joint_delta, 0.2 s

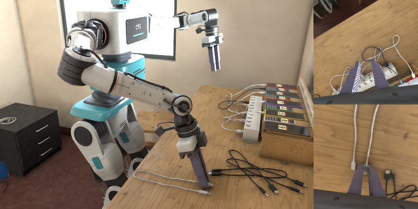R joints 80 62 -105 93 70 -50 38, 539 -367 20, 34 1 -94, -4 100 0, 15. L joints 85 68 -75 118 85 -93 30, 435 307 212, 18 0 -98, 33 94 6, 30. Torso joints 355. Base. Camera 663 -1071 557, -35 86 -37, 93 37 0

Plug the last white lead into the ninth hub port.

R540528525540524441487485 B500500500
